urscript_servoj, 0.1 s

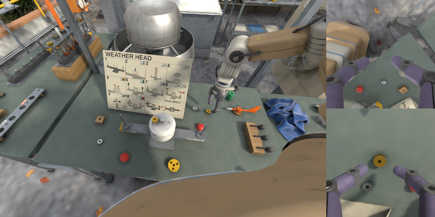R joints 97 53 -125 94 -61 3 -30, 371 -411 58, -1 0 -100, -94 33 1, 38, tips 0 -28 146, 0 27 146. L joints 146 58 -137 118 -81 24 -20, 317 413 266, 0 0 -100, 94 34 0, 33, tips 0 25 146, 0 -24 146. Torso joints 600. Base. Camera 85 -27 600, 55 -22 -81, -37 -93 0
servoj([1.7015, 0.9204, -2.1787, 1.6458, -1.0613, 0.0460, -0.5184]) # right
rq_move(179) # right
set_thumb([0.000, -0.028, 0.146]) # right
set_index([0.000, 0.027, 0.146]) # right
servoj([2.5508, 1.0145, -2.3902, 2.0509, -1.4138, 0.4272, -0.3509]) # left
rq_move(189) # left
set_thumb([0.000, 0.025, 0.146]) # left
set_index([0.000, -0.024, 0.146]) # left
set_torso([0.600])
set_base([0.000, 0.000, 0.0000])

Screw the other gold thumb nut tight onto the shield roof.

servoj([1.6597, 0.9034, -2.1797, 1.6150, -1.0279, 0.0352, -0.5264]) # right
rq_move(178) # right
set_thumb([0.000, -0.027, 0.146]) # right
set_index([0.000, 0.026, 0.146]) # right
servoj([2.5492, 1.0133, -2.3904, 2.0492, -1.4130, 0.4272, -0.3514]) # left
set_base([0.000, 0.000, 0.0003])
